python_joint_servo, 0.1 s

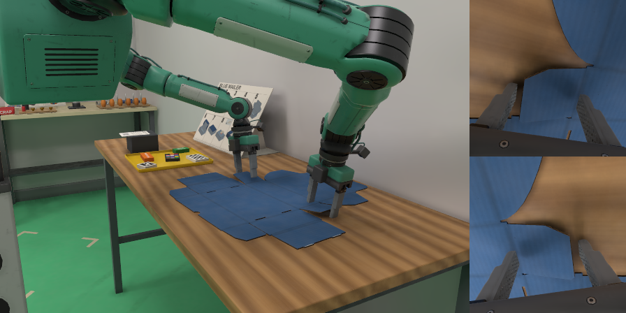R joints 72 34 -106 80 86 -54 47, 616 -171 20, -1 19 -98, 1 -98 -19, 72. L joints 59 34 -85 80 74 -66 46, 617 167 22, -1 -18 -98, 0 -98 18, 72. Torso joints 753. Base. Camera -101 -846 392, 54 81 -25, 83 -55 0
right.servo_j([1.256, 0.585, -1.845, 1.402, 1.507, -0.951, 0.820])
right.gripper.move(0.072)
left.servo_j([1.031, 0.593, -1.476, 1.399, 1.294, -1.159, 0.798])
left.gripper.move(0.072)
torso.move(0.753)
base.move(0.000, 0.000, 0.000)

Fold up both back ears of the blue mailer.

right.servo_j([1.242, 0.598, -1.815, 1.414, 1.538, -0.929, 0.792])
left.servo_j([1.017, 0.597, -1.449, 1.408, 1.328, -1.137, 0.778])
